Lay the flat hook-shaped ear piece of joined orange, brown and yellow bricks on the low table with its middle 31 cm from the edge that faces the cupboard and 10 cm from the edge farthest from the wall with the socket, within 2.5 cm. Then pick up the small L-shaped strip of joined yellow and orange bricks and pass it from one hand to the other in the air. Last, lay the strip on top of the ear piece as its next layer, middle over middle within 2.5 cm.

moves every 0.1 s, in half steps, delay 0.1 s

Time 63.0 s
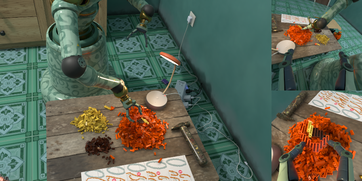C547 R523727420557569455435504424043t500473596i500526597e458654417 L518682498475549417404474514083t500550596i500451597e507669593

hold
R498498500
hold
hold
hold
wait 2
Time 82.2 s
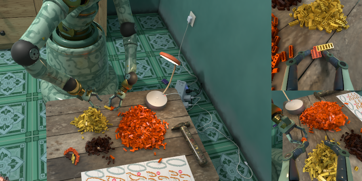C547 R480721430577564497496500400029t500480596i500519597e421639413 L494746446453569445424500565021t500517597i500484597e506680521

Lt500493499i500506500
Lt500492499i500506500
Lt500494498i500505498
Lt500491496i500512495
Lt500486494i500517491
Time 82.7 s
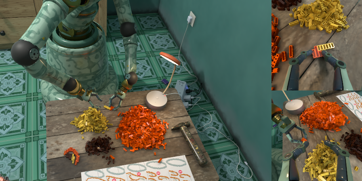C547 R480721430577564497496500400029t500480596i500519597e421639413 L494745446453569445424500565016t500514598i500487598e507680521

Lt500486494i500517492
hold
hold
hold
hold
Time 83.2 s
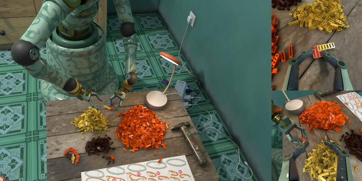C547 R480721430577564497496500400029t500480596i500519597e421639413 L494746446453569445424500565014t500514597i500489596e506680521

hold
hold
hold
hold
hold
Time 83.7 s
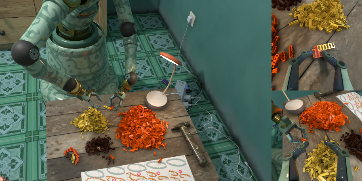C547 R480721430577564497496500400029t500480596i500519597e421639413 L494746446453569445424500565014t500514597i500489596e506680521

hold
hold
hold
hold
hold
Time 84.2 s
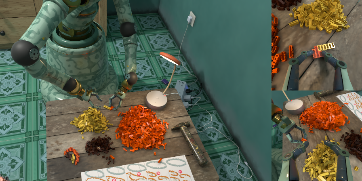C547 R480721430577564497496500400029t500480596i500519597e421639413 L494746446453569445424500565014t500514597i500489596e506680521

hold
hold
hold
hold
hold
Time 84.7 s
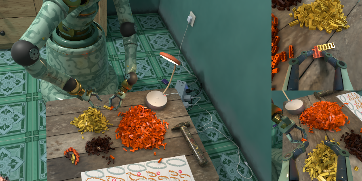C547 R480721430577564497496500400029t500480596i500519597e421639413 L494746446453569445424500565014t500514597i500489596e506680521

hold
hold
hold
hold
hold
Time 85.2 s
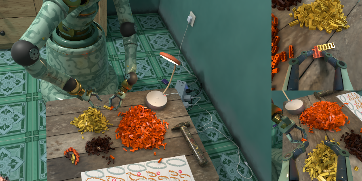C547 R480721430577564497496500400029t500480596i500519597e421639413 L494746446453569445424500565014t500514597i500489596e506680521

hold
hold
hold
hold
hold
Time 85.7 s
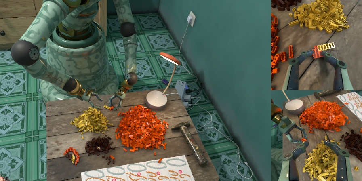C547 R480721430577564497496500400029t500480596i500519597e421639413 L494746446453569445424500565014t500514597i500489596e506680521

hold
hold
hold
L500494502
L500484500
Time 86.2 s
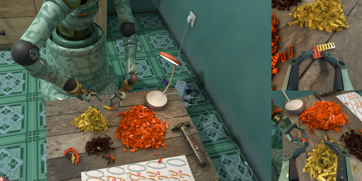C547 R480721430577564497496500400029t500480596i500519597e421639413 L494746446453569445424500565014t500514597i500489596e506680521

L505460488500496500500t500488495i500513495
L512438477500490500500t500491497i500508498
L516422459500476500500t500493497i500506498
L518414443500462500500i500508498
L513428449500464500500t500494498i500509497
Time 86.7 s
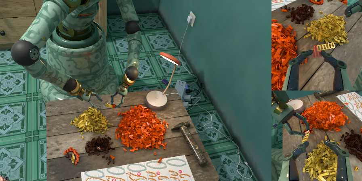C547 R480721430577564497496500400029t500480596i500519597e421639413 L497729437463570438414500551015t500513596i500487597e514677523

L510450465498474500500
L504474482498486502500
L501490494500494502500
L500498500
hold
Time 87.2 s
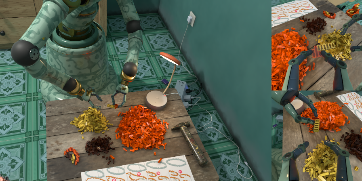C547 R480721430577564497496500400029t500480596i500519597e421639413 L499722431471569434408500540015t500513597i500487597e514677521

hold
hold
hold
hold
hold
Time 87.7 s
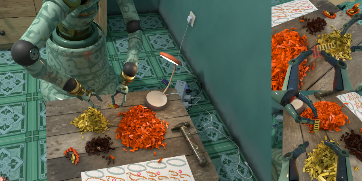C547 R480721430577564497496500400029t500480596i500519597e421639413 L499723431471569434408500540015t500513597i500487597e514677521

hold
hold
Rt500501500i500499500
R506500501t500504499i500495499
R514502499t500508498i500488497
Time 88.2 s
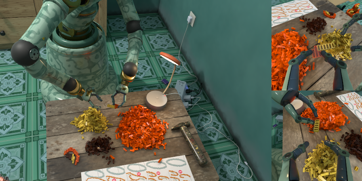C547 R480721430577564497496500400029t500480596i500519597e421639413 L499723432471569434408500540015t500513597i500487597e514677521

R526504501500502500500t500502499i500496499 Li500510496
R534506499t500499501i500502501
R532504497500502500500i500506502e531512495
R528502499500502500500t500498501
R518502500
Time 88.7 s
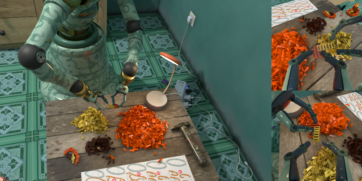C547 R488723430577564496495501400024t500482596i500516597e426642412 L499723431471569434408500540015t500513597i500488597e514677521

R508502501i500501500
R504500502
Rt500505500i500494500
Ri500495500
Rt500505500i500495500
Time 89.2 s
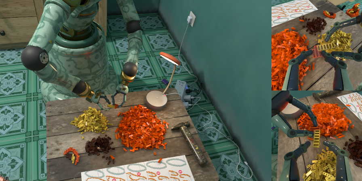C547 R490723430576564496495500400021t500484596i500516597e428643412 L499723432471569434408500540015t500513597i500488597e514677521

Rt500505500i500494500
Rt500505500i500494500
Rt500505500i500494500
Rt500501500i500498499
Rt500505498i500491496
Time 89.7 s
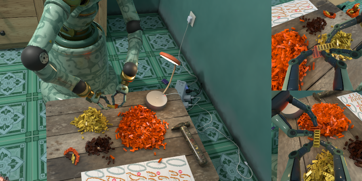C547 R490723430576564496495500400010t500490597i500510598e428643412 L499723432471569434408500540015t500513597i500488597e514677521

Rt500509495i500485492
Rt500511494i500483491
hold
Rt500511495
hold
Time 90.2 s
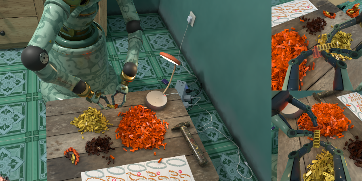C547 R490723430576564496494500400008t500491596i500509596e428643412 L499723432471569434408500540015t500513597i500488597e514677521

hold
hold
hold
hold
hold
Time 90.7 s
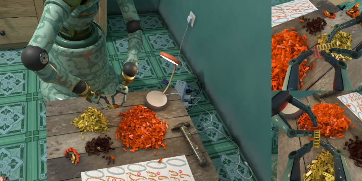C547 R490723430576564496494500400008t500491596i500509596e428643412 L499723432471569434408500540015t500513597i500488597e514677521

hold
hold
hold
hold
hold
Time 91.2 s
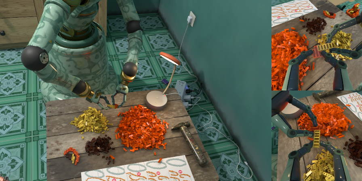C547 R490723430576564496494500400008t500491596i500509596e428643412 L499723432471569434408500540015t500513597i500488597e514677521

hold
hold
hold
hold
hold
